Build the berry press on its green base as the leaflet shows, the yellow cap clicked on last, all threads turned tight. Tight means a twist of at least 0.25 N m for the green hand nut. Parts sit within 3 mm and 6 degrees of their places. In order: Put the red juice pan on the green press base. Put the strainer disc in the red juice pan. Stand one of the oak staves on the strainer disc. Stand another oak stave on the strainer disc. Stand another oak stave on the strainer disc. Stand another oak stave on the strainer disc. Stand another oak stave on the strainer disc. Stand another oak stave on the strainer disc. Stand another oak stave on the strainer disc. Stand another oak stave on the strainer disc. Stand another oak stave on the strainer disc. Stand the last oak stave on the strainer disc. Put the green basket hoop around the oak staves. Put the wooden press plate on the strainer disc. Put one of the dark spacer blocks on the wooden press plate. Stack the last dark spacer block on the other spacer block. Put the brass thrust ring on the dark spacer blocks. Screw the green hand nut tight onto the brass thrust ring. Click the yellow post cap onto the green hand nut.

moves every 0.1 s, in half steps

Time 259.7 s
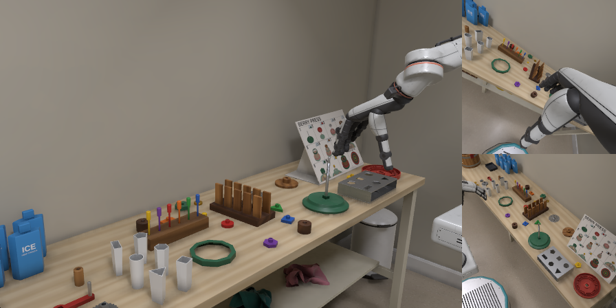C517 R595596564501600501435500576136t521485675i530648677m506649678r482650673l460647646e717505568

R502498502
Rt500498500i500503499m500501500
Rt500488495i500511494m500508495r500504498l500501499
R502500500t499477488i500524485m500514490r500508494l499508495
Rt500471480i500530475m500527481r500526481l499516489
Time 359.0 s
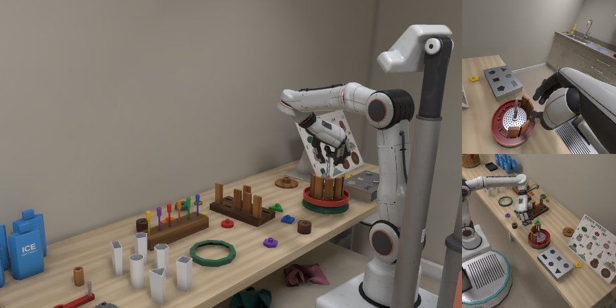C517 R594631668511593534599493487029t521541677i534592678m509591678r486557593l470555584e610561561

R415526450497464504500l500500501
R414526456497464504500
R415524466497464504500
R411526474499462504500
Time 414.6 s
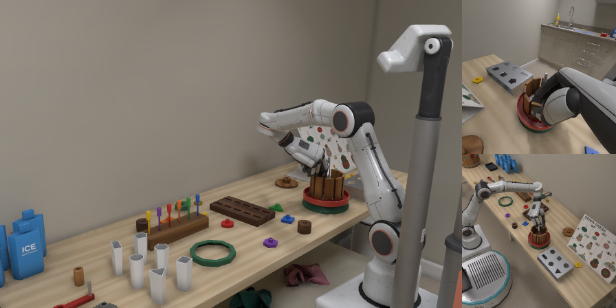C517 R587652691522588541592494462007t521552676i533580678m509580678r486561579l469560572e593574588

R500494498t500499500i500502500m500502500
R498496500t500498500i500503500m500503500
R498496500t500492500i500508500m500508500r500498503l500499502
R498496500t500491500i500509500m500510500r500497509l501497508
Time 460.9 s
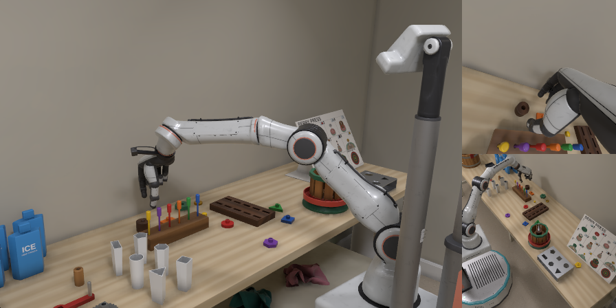C517 R435654623495600499453499588044t521521676i521612678m509562605r486557593l470555584e557588565

R482574497
R496552499499498504500
R502526500
hold
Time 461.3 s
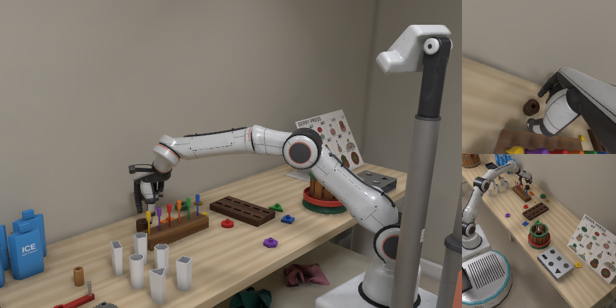C517 R432669622494600498449499586044t521521676i521612678m509562605r486557593l470555584e555590566

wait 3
R502498500
hold
R502496500
R504496501
hold
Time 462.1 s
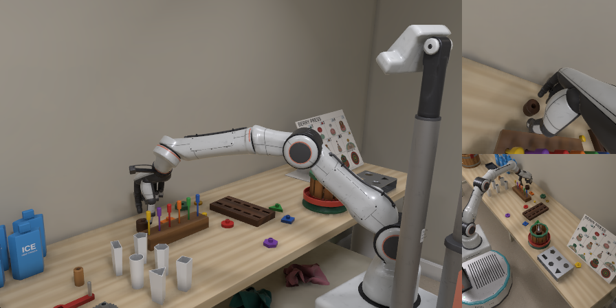C517 R432669623493600498449498586044t521521676i521612678m509562605r486557593l470555584e555590566

hold
hold
R497514508
R492528513500502502500
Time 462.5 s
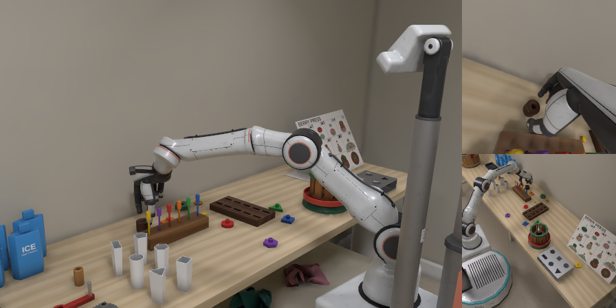C517 R431671624493600498450498586044t521521676i521612678m509562605r486557593l470555584e555591566

R494536511
R499524504
R502512500
hold
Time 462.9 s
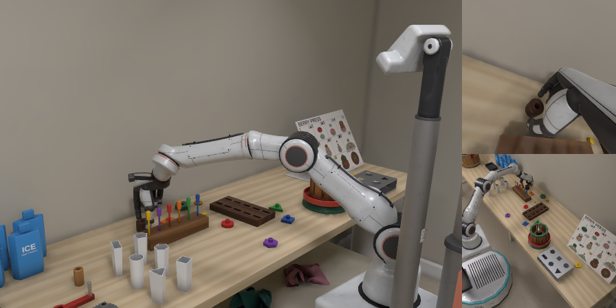C517 R430676624493600498450498587044t521521676i521612678m509562605r486557593l470555584e553593567

R504498499
hold
hold
Rt500504500i500498500
R502498500t500510500i500492500
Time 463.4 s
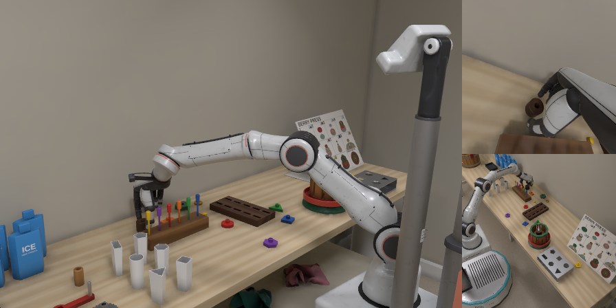C517 R430676624493600498450498587043t521522676i521611678m509562605r486557593l470555584e553593567

Rt500513500i500488500
Rt500511500i500488500
Rt500502500i500498500
Rt501511498i501489498m500500497r500500497l501501498
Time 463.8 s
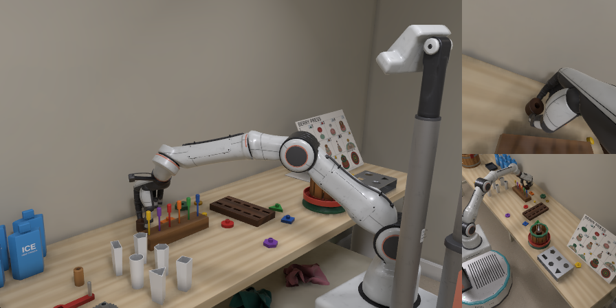C517 R430676624493600498450498587026t521534676i521600678m509562605r486557593l470555584e553593567

Rt502522495i503478495m500499495r500500496l501501496
Rt503529492i504471492r500500496
Rm500500495r500500496l501501496
Rt503530491i503471491m500500495r500500496l501501497
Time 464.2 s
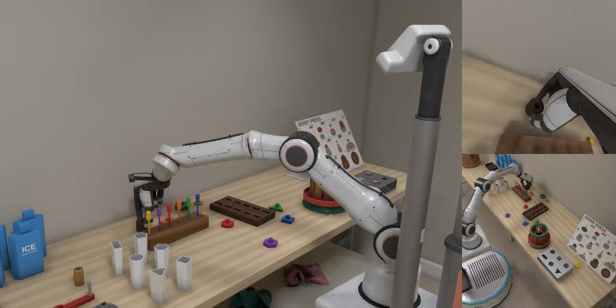C517 R430676624493600498450498587022t521536676i522598678m509561600r486557589l470557580e553593567

Rt503530492r500501496l500501497
Rt503529492i504472492m500500496r499501496l500501497
Rt503528492i505473492m500500496r499501496l500501497
R502494500t502525494i504476494m500500496r499501496l500501497
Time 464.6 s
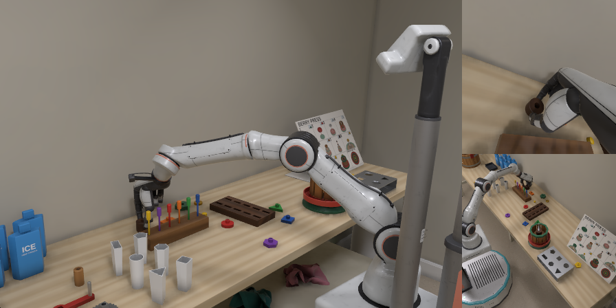C517 R430676624493600498450498587022t521536676i522598678m509561594r486558584l470558576e553593567

R502476498t502524494i502477494m500501497r500501497l500501497
R504452499m500502498r500502498
R510424502t502522494i502477494m500502498r500502498
R517408505t502521495i503479495m500502498l500500499
